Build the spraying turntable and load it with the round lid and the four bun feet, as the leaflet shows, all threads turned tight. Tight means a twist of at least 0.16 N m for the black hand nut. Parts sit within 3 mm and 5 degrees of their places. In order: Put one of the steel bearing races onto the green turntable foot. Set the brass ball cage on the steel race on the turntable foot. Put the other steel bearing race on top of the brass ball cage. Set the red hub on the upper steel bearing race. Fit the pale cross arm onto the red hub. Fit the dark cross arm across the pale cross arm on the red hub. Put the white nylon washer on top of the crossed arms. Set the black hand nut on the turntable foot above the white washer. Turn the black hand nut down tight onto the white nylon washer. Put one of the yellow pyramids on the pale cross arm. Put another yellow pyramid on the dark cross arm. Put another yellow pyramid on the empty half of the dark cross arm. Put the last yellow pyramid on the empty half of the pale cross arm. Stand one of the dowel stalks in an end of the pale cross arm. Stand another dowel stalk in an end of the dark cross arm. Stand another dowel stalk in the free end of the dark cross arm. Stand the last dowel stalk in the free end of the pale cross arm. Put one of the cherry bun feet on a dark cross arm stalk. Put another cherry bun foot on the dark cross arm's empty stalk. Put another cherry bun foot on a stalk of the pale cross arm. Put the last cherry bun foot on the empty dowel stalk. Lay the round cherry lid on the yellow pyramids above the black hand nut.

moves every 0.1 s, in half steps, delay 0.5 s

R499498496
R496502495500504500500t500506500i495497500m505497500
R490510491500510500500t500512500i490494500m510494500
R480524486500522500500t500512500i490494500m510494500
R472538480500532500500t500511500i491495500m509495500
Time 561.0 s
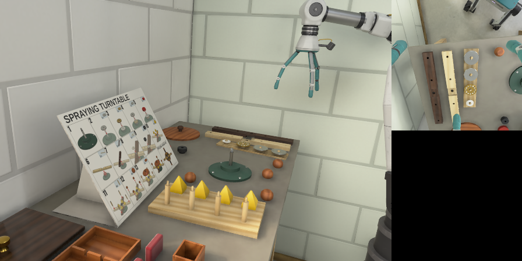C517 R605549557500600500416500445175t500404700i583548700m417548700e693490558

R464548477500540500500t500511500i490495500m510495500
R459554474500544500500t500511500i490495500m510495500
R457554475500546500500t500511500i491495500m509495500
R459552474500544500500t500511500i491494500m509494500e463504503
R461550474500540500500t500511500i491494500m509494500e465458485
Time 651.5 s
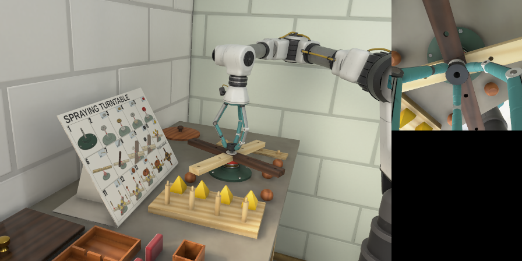C517 R536590503500600500598500482030t500478698i519511699m482511699e596510568

R504500497501652498500
R504498497500650500500
R504500497500640500500t500510497i483492494m515493495e505496503
R504500497500600500500t500503499i494497498m505497498
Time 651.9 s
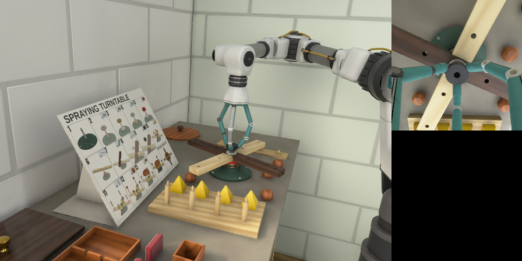C517 R536590503500600500552500415030t500478698i519511699m482511699e596509568

R505498496500548500500t500499500i501500500m499500500
R503498495500476500500t500498500i501500500m499500500
R503498495500416500500t500498500i502501500m499501500
R502498496500376500500t500498500i502501500m499501500e500506500
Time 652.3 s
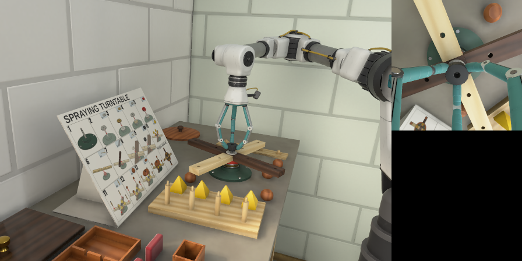C517 R536591503500600500473500404031t500479698i519511699m481511699e596508568

R501498498500358500500t500497500i503502500m499502500
R501498498500352500500i503502500m498502500
R502498496500348500500t500498500i503501500m497501500e504506505
R501498498500348500500t500498500
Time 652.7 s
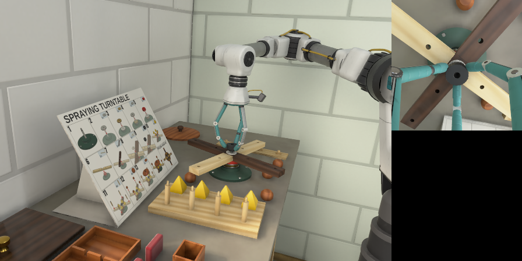C517 R536591503500600500453500412035t500476699i520512699m478512699e596508568

R501498498500348500500t500498501
R502496496499348502500e505504503
R504496497499348502500
R502496496499348502500
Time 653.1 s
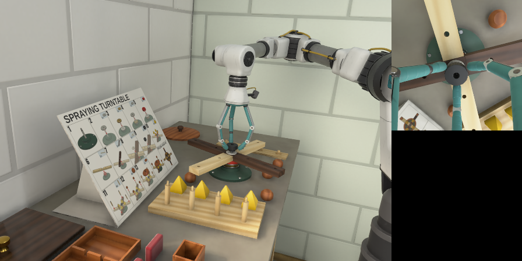C517 R536591503500600500527500404041t500473699i523514699m477514699e596509568

R501498498502348501500
R501500498502348501500e504508505
R501498498500346500500
R502498496500346500500
